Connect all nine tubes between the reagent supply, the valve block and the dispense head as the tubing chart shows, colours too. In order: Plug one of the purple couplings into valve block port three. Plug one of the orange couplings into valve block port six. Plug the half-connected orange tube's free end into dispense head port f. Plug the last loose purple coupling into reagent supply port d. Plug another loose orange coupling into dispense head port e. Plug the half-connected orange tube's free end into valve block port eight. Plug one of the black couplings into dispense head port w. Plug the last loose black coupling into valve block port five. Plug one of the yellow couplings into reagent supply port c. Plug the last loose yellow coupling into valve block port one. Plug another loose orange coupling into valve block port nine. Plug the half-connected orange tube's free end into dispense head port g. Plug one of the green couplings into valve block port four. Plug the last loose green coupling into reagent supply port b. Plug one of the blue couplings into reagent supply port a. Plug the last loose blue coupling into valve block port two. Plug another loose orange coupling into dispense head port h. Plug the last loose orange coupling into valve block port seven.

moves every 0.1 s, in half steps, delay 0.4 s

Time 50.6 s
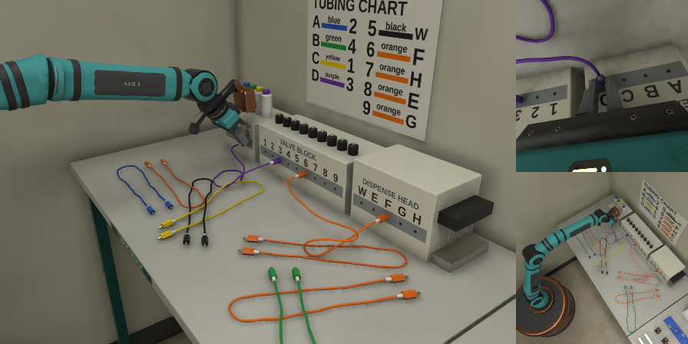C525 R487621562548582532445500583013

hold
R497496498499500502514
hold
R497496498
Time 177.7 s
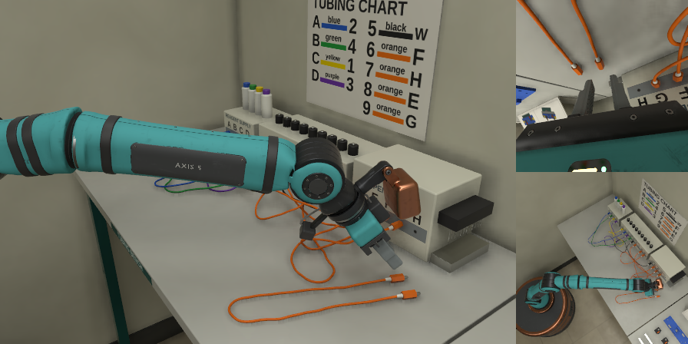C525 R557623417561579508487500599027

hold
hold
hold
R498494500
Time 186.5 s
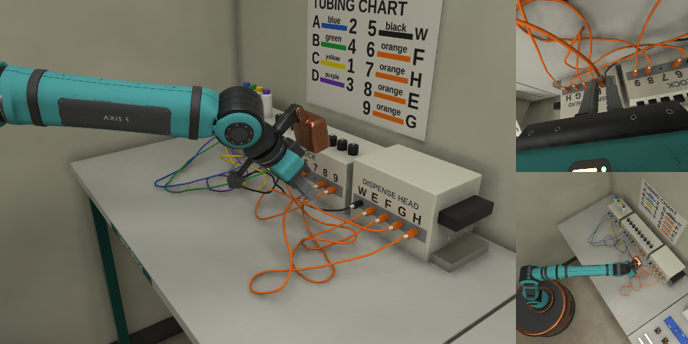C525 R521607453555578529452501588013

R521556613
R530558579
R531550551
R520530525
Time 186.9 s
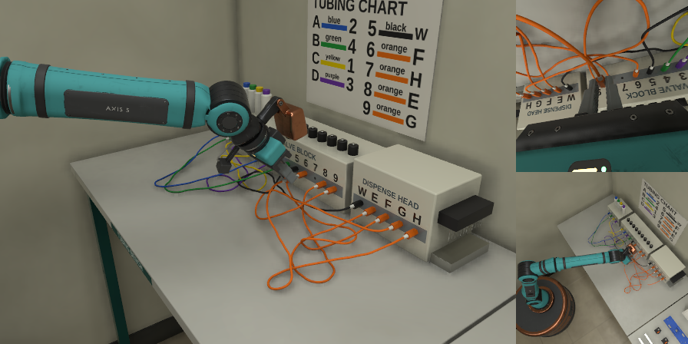C525 R515611479552579533446501584013

hold
R501500503
hold
hold
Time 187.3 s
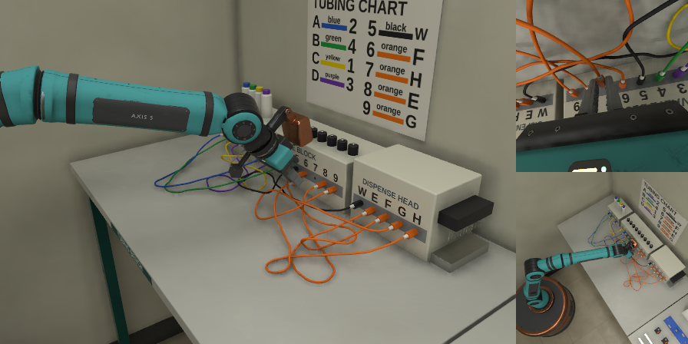C525 R520621492552579534445501583013

hold
R507496504498500503500
R513496509497500505500
R522498514497500508500
R523496515
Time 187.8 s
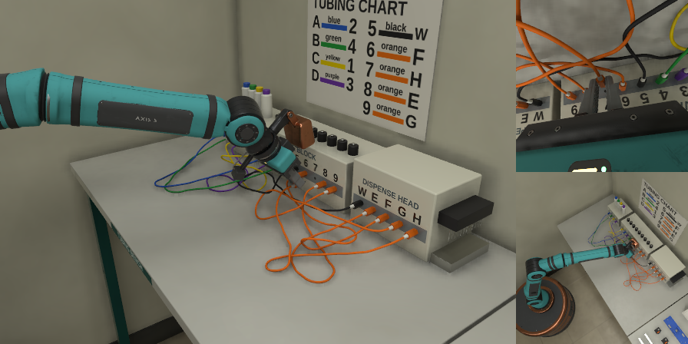C525 R521622493552579534445500583013

R522496514
R520496513
R519494515
R519496515
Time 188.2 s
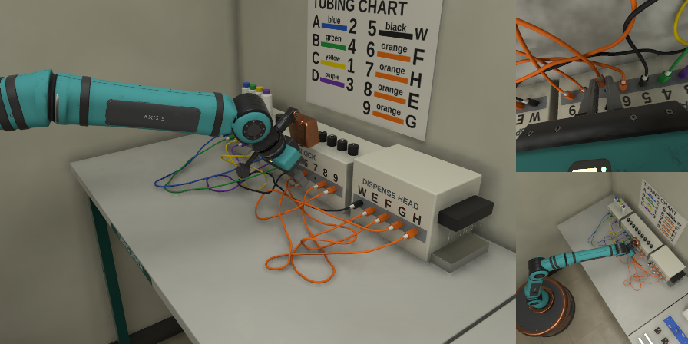C525 R524622495549581533445500583013

R519498515
R520498513
hold
hold
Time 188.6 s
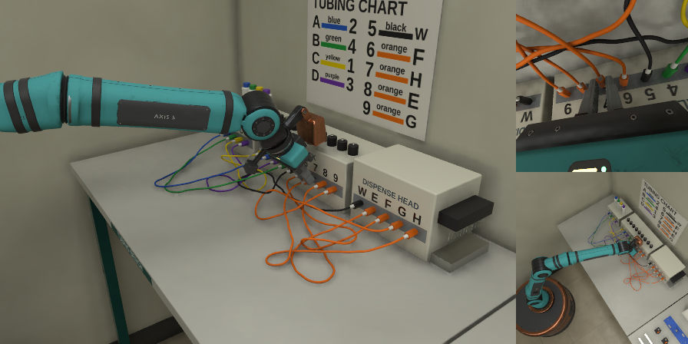C525 R527621497549581533445500583014

R502498501
R495498497
hold
hold
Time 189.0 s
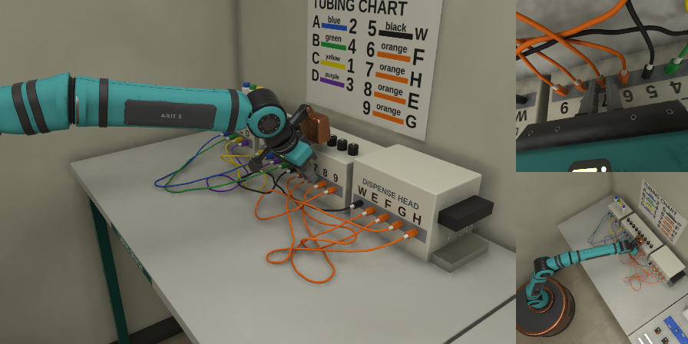C525 R529621498548582532445499583013

R494498498
hold
hold
R494498498499500502514
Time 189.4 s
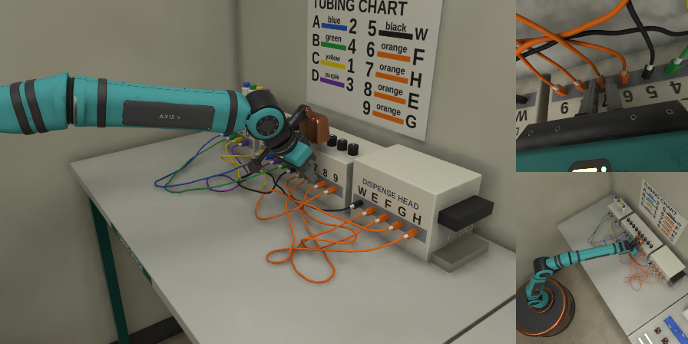C525 R529621498549581533445499583013

hold
hold
hold
R491488496
R482474488
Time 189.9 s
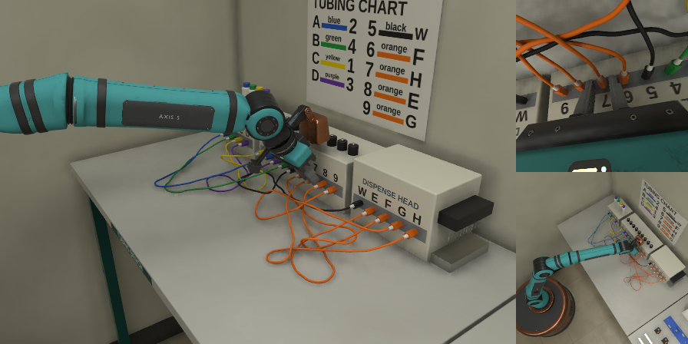C525 R529622498549581533445499583027

R461452476
R439432465499500497500
R414418455501500496540
R393412451504500493540
R376414452507500490540
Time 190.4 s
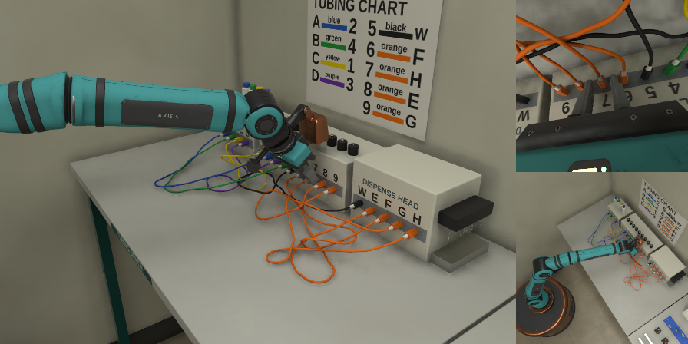C525 R528621497548581533445499583027

R365418454509500487540
R358422454510500485540
R355424454511500483520
R358426454510500485500
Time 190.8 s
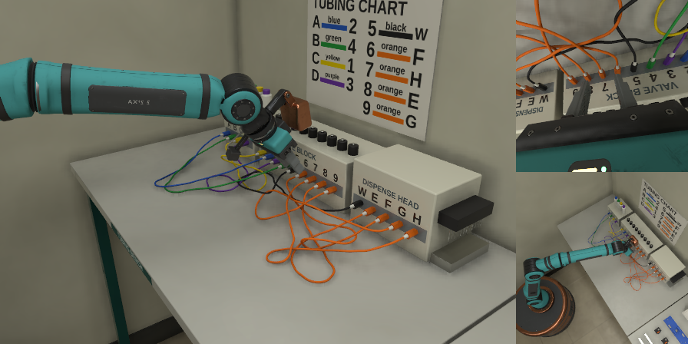C525 R516609491550580533445500583051

R364428456509500487500
R381438462507500490500
R406452469
R438468481
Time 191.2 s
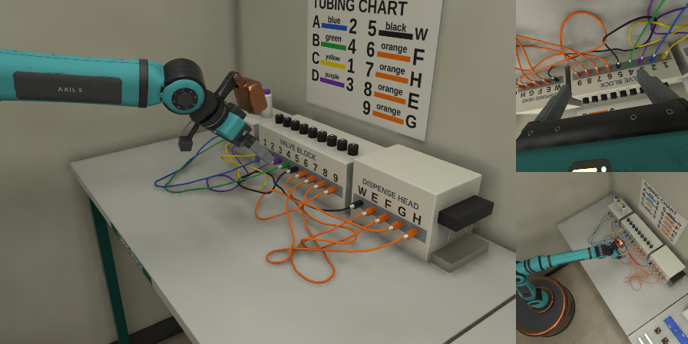C525 R493596483557573538445500584110

R466482490
hold
R494496498
hold
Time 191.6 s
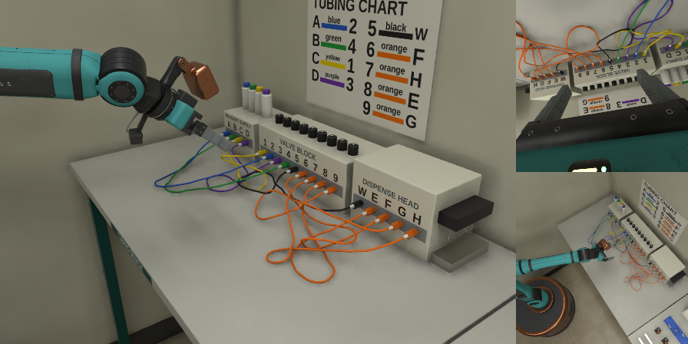C525 R474586477562568541445500584110

hold
hold
hold
hold
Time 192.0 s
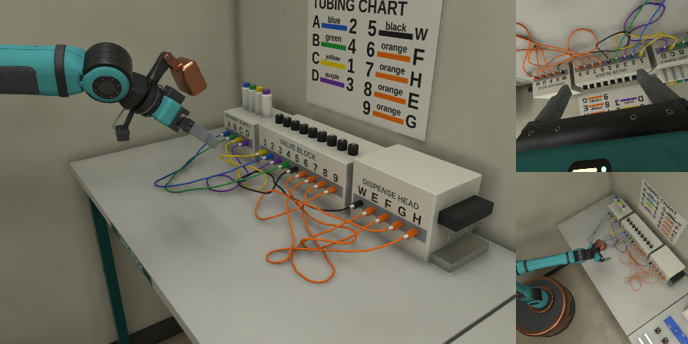C525 R469583475562567541445500583110

hold
hold
hold
hold
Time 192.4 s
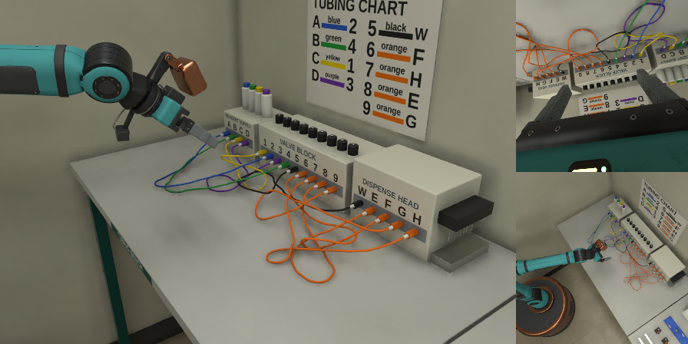C525 R469583475562567541445500583110

hold
hold
hold
hold
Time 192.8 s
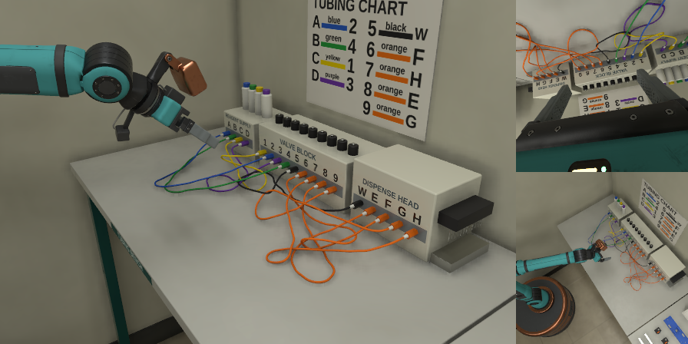C525 R469583475562567541445500583110

done
